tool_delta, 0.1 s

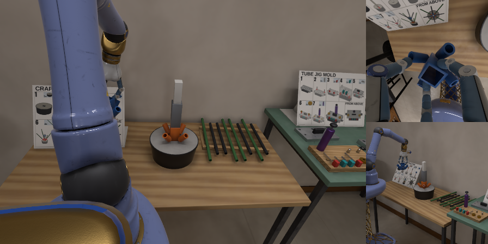R -266 367 712, -26 96 3, 84 24 -49, 53, tips 0 -41 146, 28 16 147, -27 15 147. Base. Camera 704, 5 53 84, 100 -8 0

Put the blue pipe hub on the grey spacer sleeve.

R537521446497505521485t500499500i487498496m514498496 B500500500
